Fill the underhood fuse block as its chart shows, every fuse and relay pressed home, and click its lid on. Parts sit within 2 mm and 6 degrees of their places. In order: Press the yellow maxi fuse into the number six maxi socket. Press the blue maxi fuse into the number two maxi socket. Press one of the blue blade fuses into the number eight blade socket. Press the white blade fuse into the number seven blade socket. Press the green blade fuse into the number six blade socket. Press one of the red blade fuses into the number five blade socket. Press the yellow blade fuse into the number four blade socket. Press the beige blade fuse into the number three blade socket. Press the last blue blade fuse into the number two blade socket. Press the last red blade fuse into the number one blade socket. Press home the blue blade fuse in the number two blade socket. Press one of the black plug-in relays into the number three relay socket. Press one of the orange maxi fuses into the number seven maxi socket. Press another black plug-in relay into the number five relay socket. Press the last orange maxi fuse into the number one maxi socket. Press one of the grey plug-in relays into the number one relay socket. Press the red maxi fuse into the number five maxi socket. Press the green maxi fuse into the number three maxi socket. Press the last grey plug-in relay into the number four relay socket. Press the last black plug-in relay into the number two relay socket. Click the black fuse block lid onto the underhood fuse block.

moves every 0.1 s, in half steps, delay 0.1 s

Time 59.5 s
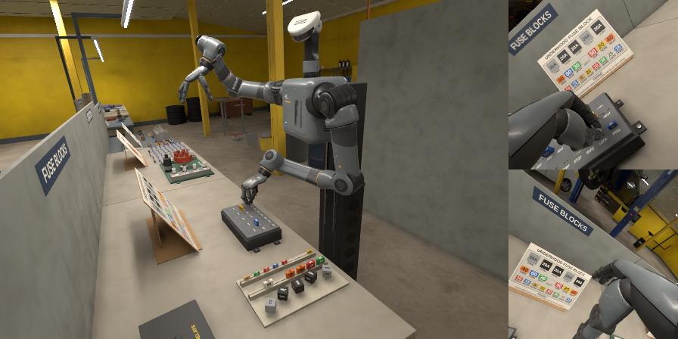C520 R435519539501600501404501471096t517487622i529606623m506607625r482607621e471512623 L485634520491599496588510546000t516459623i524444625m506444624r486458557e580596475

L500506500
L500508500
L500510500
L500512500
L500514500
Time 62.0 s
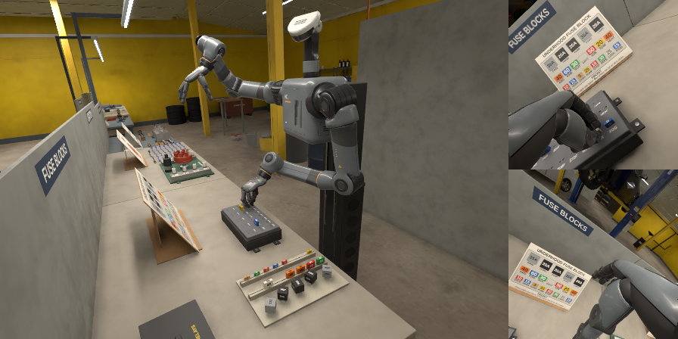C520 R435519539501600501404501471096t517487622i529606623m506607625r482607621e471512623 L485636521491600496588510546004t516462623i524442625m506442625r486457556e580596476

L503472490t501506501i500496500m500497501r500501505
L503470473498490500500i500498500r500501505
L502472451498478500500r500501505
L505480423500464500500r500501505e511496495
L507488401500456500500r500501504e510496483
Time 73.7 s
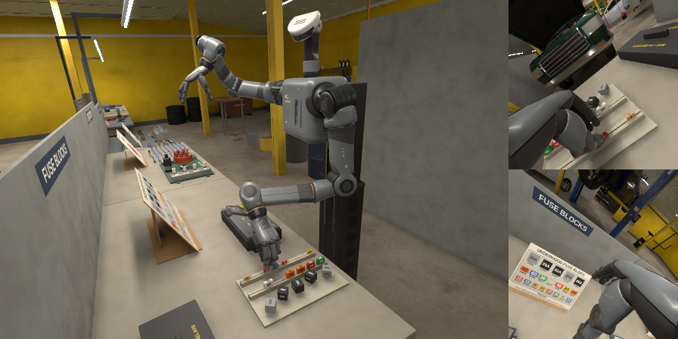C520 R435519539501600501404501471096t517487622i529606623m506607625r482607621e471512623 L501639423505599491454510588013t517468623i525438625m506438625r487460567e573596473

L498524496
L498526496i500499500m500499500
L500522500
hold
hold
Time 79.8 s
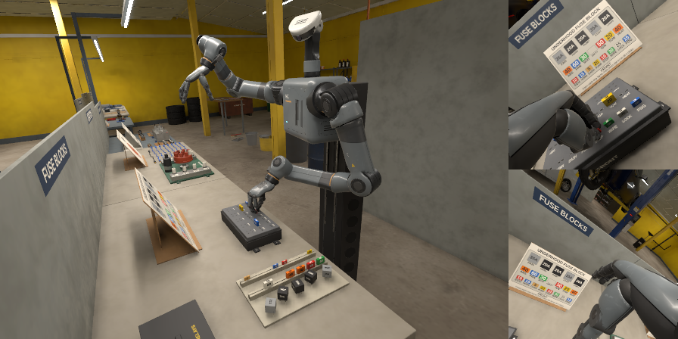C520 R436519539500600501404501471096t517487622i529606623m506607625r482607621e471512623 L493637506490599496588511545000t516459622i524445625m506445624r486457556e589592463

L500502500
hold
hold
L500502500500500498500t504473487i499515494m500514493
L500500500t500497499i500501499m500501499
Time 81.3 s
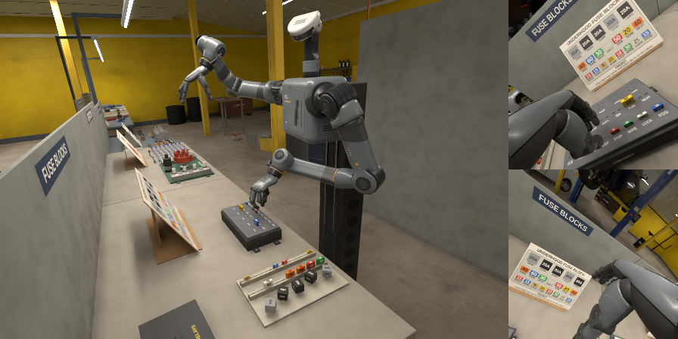C520 R435519539501600501404501471096t517487622i529606623m506607625r482607621e471512623 L498628499492600495579510560016t517470623i525437625m506437625r487458563e595590466

L559496421498446500500r500501503e550478512
L559500419498446498500e548478517
L559502421500446498500e544478519
L559502421500444500500e541478522
L559500421498444500500
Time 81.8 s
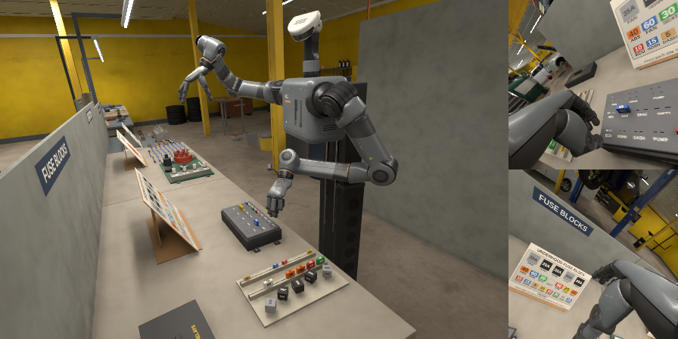C520 R435519539501600501404501471096t517487622i529606623m506607625r482607621e471512623 L514627478496600492541509591015t517469624i525437625m506437625r487460566e608584469

L557500419498446500500
L557500419498446498500
L559502421500446498500e519488528
L557506421500446500500e513490527
L556514423498446500500e505496530
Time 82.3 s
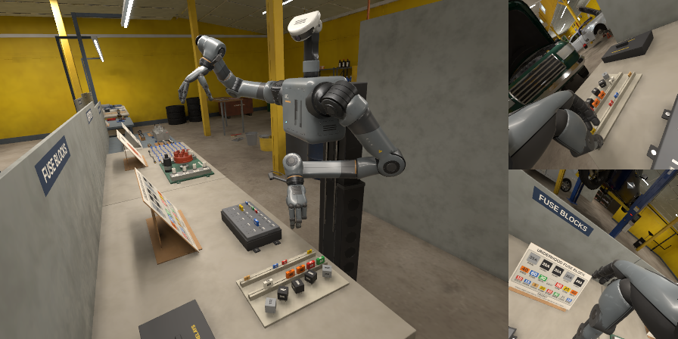C520 R435519539501600501404501471096t517487622i529606623m506607625r482607621e471512623 L530627457500600491492509599015t517469624i525437625m506437625r487460566e616579476

L547530436498450498500e491506531
L535546452500456498500e481514528
L517548474500468500500e478516521
L505542491500480500500
L500526498
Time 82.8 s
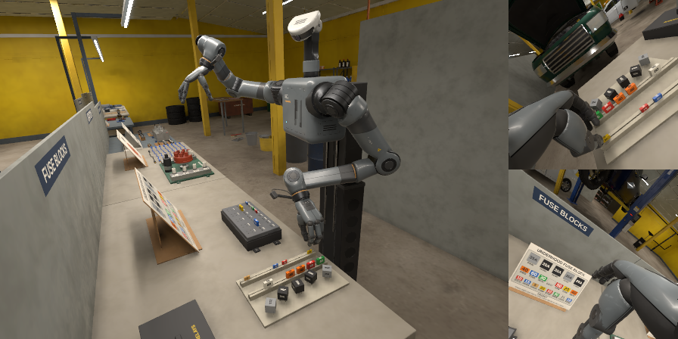C520 R435519539501600501404501471096t517487622i529606623m506607625r482607621e471512623 L539637444504600492456509589015t517469624i525437625m506437625r487460566e614580483

L500510500
hold
hold
L502512498
L502524496
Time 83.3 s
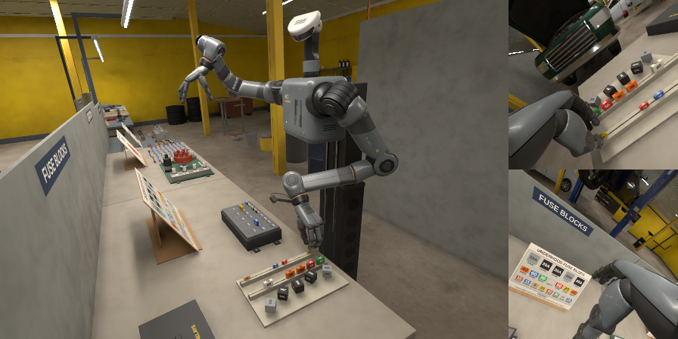C520 R435519539501600501404501471096t517487622i529606623m506607625r482607621e471512623 L539639444504600492454510588015t517469624i525437625m506437625r487460566e613581484

L502526498
L502520500
L500512500
hold
hold
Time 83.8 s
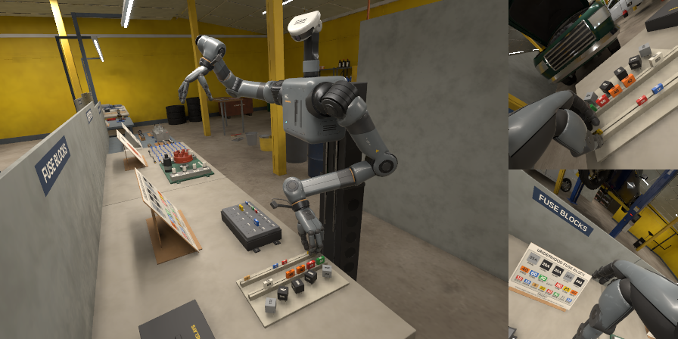C520 R435519539501600501404501471096t517487622i529606623m506607625r482607621e471512623 L540645443505600492454510588015t517469624i525437625m506437625r487460566e612582484

hold
L500502500t500494500i499505500m500505500
L500504500
L500504500t500494500i499506500m500505500
Lt500494500i499506500m500505500
Lt500494500i499506500m500505500
Lt500499500m500506500
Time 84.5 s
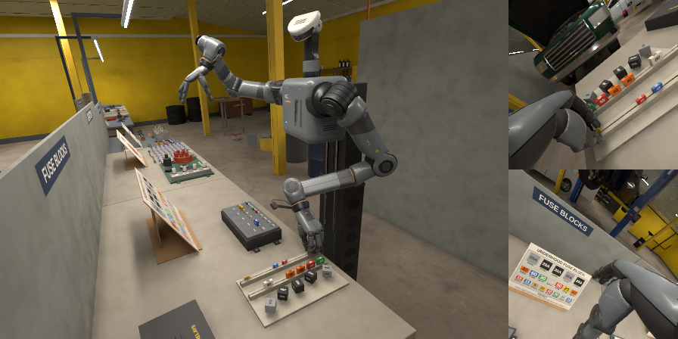C520 R435519539501600501404501471096t517487622i529606623m506607625r482607621e471512623 L540645443505600492454510588003t517463624i524443625m506443625r487460566e612582484

Lt501489496i500506497m500505497
L500498500t504469485i499515493m500513492r500500498
L500488500t508454471i498522488m500519487r500500497
L500472500t509452467i498525486m500522485
L500454502498508500500t509453468i498526486m500523485r500500497e515490490
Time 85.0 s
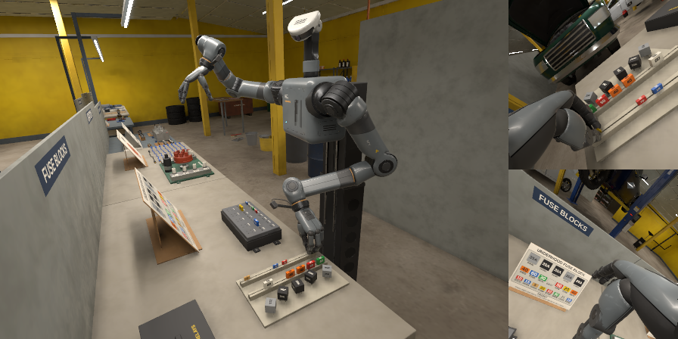C520 R435519539501600501404501471096t517487622i529606623m506607625r482607621e471512623 L539644443504600492454509588000t516460623i524445625m506445624r487460565e612582484

L499442506498518500500t510454469i498527486r500500497e524482481
L488434519500534500500e529476474
L474432537500546500500r500500497e526478467
L460450555500552498500e514486462
L449472568500554498500e498498464
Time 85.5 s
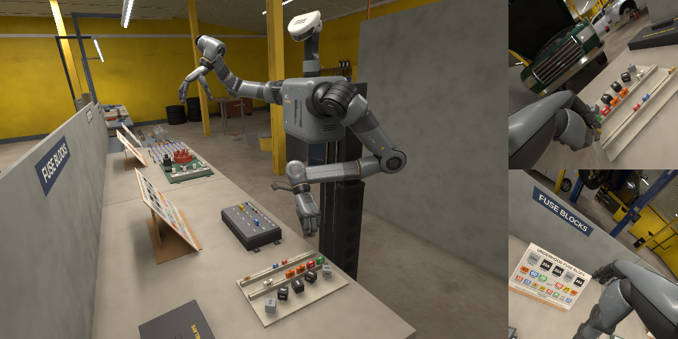C520 R435519539501600501404501471096t517487622i529606623m506607625r482607621e471512623 L536628448502599490475510596000t515459623i524445625m506445624r487460561e618577479

L442490573500554500500r500499498e488508467
L442500575500554502500e480514468
L442502577502554500500e474518469
L442502577502554500500t511454469r500499498e469520471
L442500575502554502500e465520474
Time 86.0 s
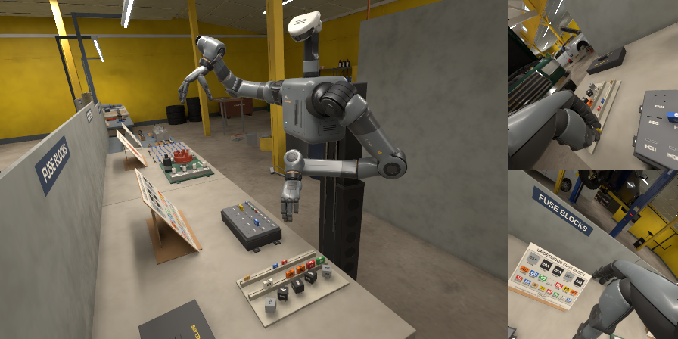C520 R435519539501600501404501471096t517487622i529606623m506607625r482607621e471512623 L522625467498599490525510596000t515459623i524445625m506445624r487459558e615580470

L442502575500554502500e461522476
L440502577500554500500e455522479
L440502577502554500500e451522479
L442508573502552500500e451522479
L447516566502550502500e454520481
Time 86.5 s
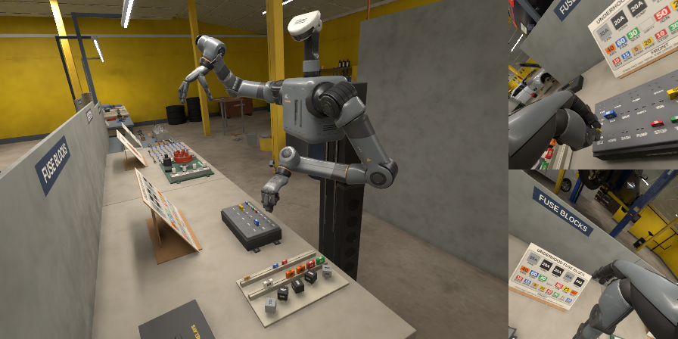C520 R435519539501600501404501471096t517487622i529606623m506607625r482607621e471512623 L506625488494599492568510572000t515459623i524445625m506445624r486458556e603586464

L462526551502542502500e465510478
L475534531502532500500e477502474
L487536514502518500500e488498481
L496532504e497500490
L500518500
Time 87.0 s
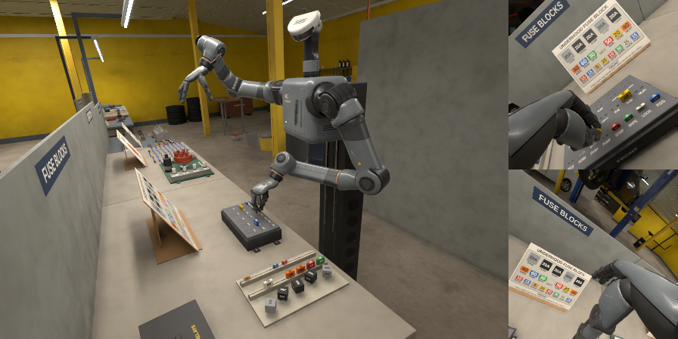C520 R435519539501600501404501471096t517487622i529606623m506607625r482607621e471512623 L497632499492600495588510546000t515459623i524445625m506445624r486458556e595588459

hold
hold
Lt512455469i498527485r500499500
hold
L498500500
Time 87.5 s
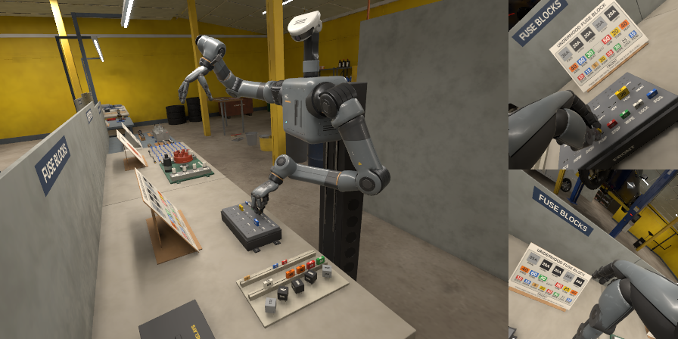C520 R435519539501600501404501471096t517487622i529606623m506607625r482607621e471512623 L497634499492600495588510546000t516460623i524445625m506445624r486457556e595588458

L496502502
L496506502
L498510500
L500510500
L500510500
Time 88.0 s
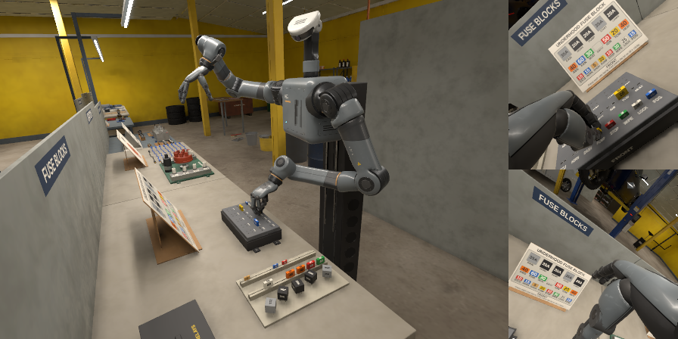C520 R435519539501600501404501471096t517487622i529606623m506607625r482607621e471512623 L496635499492600495588510546000t517459623i524445625m506445624r486457556e595589459

L500514500
L500518500
L500522500
L500526500t509454469
L500530500
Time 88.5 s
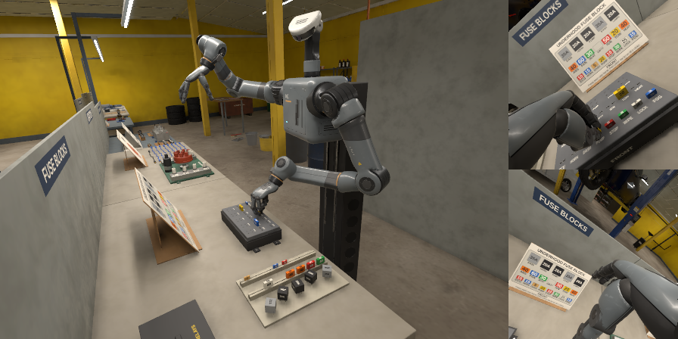C520 R436519539500600501404501471096t517487622i529606623m506607625r482607621e471512623 L496636499490599495588511546000t516459623i524445625m506445624r486457556e595588459

L500530500
L498502498500500500500
hold
L498502500
hold
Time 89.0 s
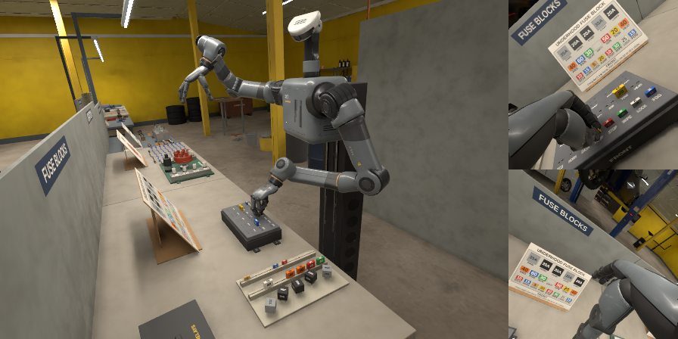C520 R435519539501600501404501471096t517487622i529606623m506607625r482607621e471512623 L496637499491599495588510546000t515459623i524445625m506445624r486457556e595589459

R500500500 L498502500500500500500
hold
L500502500t508461478i498522490m500519489
L500500500t503484494i499509497m500508496
Lt500501500i500499500m500499500
L500500500t500501500
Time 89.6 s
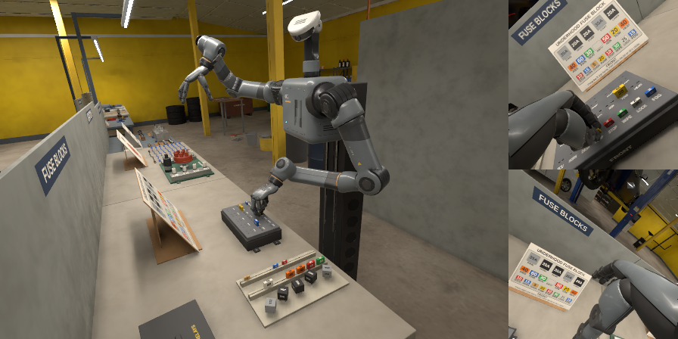C520 R435519539501600501404501471096t517487622i529606623m506607625r482607621e471512623 L497637499491599495588510546000t515460623i524445625m506444625r486457556e595589459

L500498500t500501500i500498500m500498500
L500492500t500501500i500498500m500498500
L500484500t500505499i500496499m500495499r500501501
L500474496500498500500t501508499i501494499m500493499r500501505
L499468488500496500500t501507500m500496500r500503506
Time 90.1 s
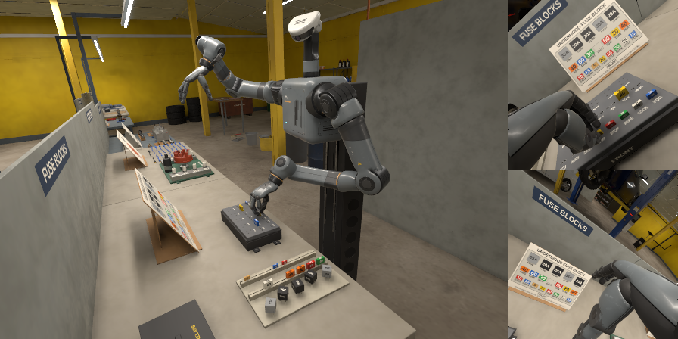C520 R435519539501600501404501471096t517487622i529606623m506607625r482607621e471512623 L496634499491599495588510546007t515464623i525441625m506440624r486457557e595588459

L496468468500484500500i500497500r500502507
L494472446500470498500t501501501r500501505
L489480421500458500500r500500504e498504514
L487490403500450500500e492506515
L484496393500446500500e486510520
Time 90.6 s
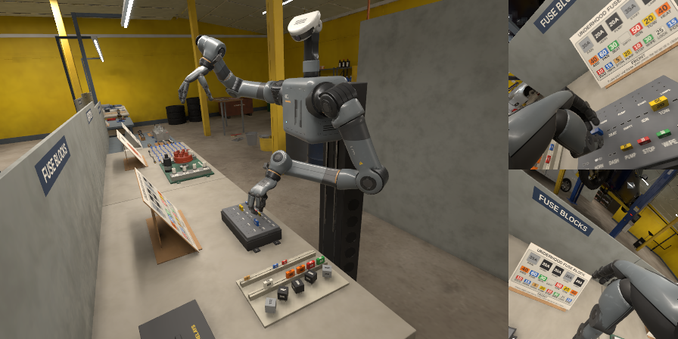C520 R435519539501600501404501471096t517487622i529606623m506607625r482607621e471512623 L495628488492600494577510563017t517470624i525437625m506437625r487460565e596589462

L483498391500446500500r500500501e478514523
L483498391498446500500e468516522
L486500393498444500500e460516521
L484500393498444500500e449516516
L483500391500446500500
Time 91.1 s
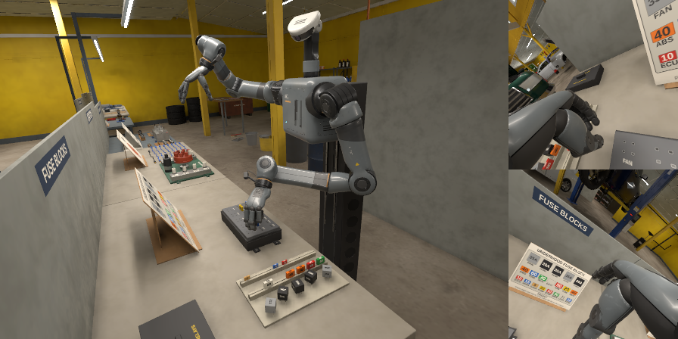C520 R435519539501600501404501471096t517487622i529606623m506607625r482607621e471512623 L491627459496600491537510593016t517470624i525437625m506437625r487460567e590592467

L483500391500446500500
L483500391498446500500
L483504391498444498500
L484512395500446498500e418502483
L486528415500452500500e429498482
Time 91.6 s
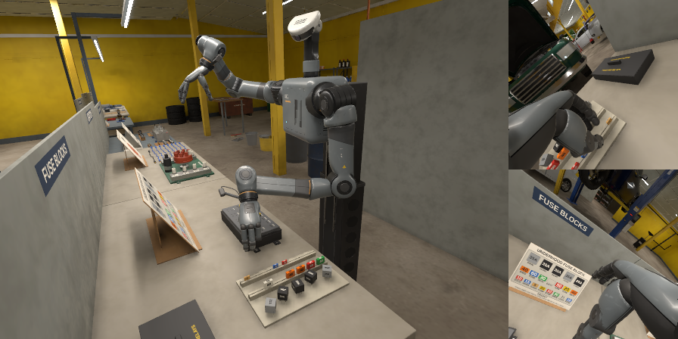C520 R435519539501600501404501471096t517487622i529606623m506607625r482607621e471512623 L487628427502600491481509598016t517470624i525437625m506437625r487460567e572596469

L491542437498458500500e440496489
L494548464498470500500e460496499
L497544488498482500500e476498503
L500526498498492500500
hold
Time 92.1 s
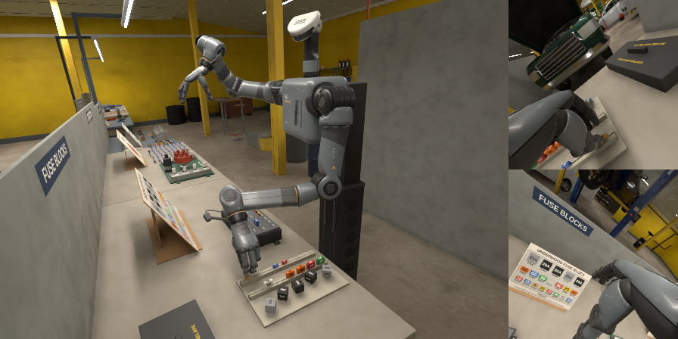C520 R435519539501600501404501471096t517487622i529606623m506607625r482607621e471512623 L485639415505599491454510588016t517470624i525437625m506437625r487460567e558595466

L500500500500500502500
hold
L500502502
L500512500
L502524498
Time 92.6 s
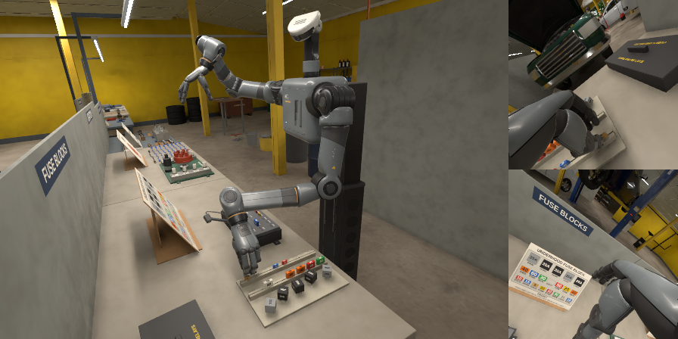C520 R435519539501600501404501471096t517487622i529606623m506607625r482607621e471512623 L485640415504600491454510588016t517470624i525437625m506437625r487460567e558595467

L502526498
L500522498
L500512500
L500504500
hold
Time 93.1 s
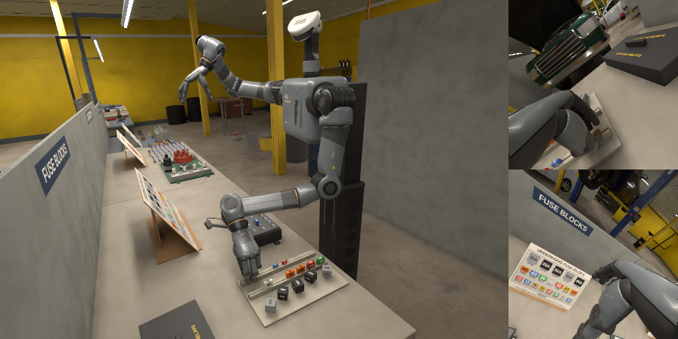C520 R435519539501600501404501471096t517487622i529606623m506607625r482607621e471512623 L485645415504600491454510588016t517470624i525437625m506437625r487460567e558595467

hold
L500500500t500497500i500502500m500502500
L500502500t500494500i500505500m500505500
hold
Lt500494500i500505500m500505500
L500500500t500495500i500505500m500505500
Lt500495500i500505500m500505500
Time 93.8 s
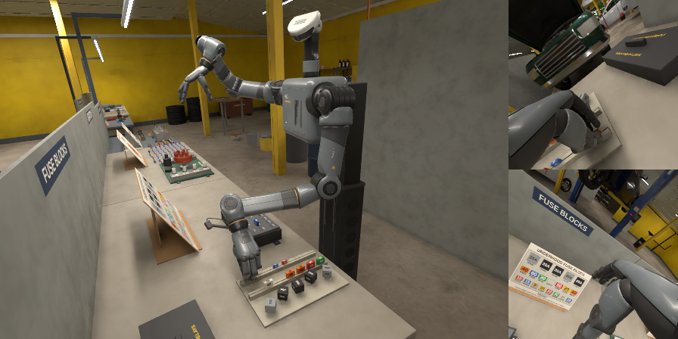C520 R435519539501600501404501471096t517487622i529606623m506607625r482607621e471512623 L485645415504600491454510588006t517464624i525441625m506442625r487460567e558595467

Lt500499500i500502500m500503500
Lt502481492i499509496m500508495r500500499
Lt505463480i499518491m500516490r500500497
L500498500t508453468i498524487m500522485
L500486500r500500497
